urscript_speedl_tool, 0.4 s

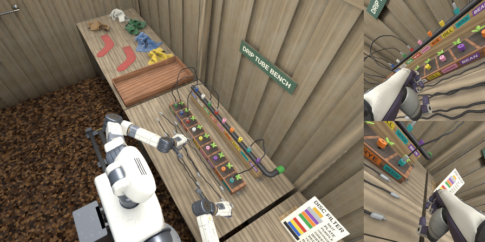R 217 1297 360, 21 97 -14, 93 -15 34, 11, tips 17 28 107, 17 66 108, 6 43 74, -10 41 66, -22 39 60. L -5 1267 756, 7 98 16, -70 16 -69, 11, tips 17 -29 107, 17 -66 108, 6 -43 74, -10 -40 66, -21 -39 59. Base. Camera 2204, -1 80 60, 100 1 0

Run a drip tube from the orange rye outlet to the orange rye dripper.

speedl(in_tool([-0.047, -0.030, 0.038, 0.04, -0.50, -0.40]), a=5) # right
rq_move(224) # right
set_thumb([0.000, 0.000, 0.000]) # right
set_index([0.000, 0.000, 0.000]) # right
set_middle([0.000, 0.000, 0.000]) # right
set_ring([0.000, 0.000, 0.000]) # right
set_little([0.000, 0.000, 0.000]) # right
speedl(in_tool([-0.168, 0.016, 0.103, -0.02, -0.74, 0.70]), a=5) # left
rq_move(225) # left
set_thumb([0.000, 0.000, 0.000]) # left
set_index([0.000, 0.000, 0.000]) # left
set_middle([0.000, 0.000, 0.000]) # left
set_ring([0.000, 0.000, 0.000]) # left
set_little([0.000, 0.000, 0.000]) # left
set_base([0.000, 0.000, 0.000])
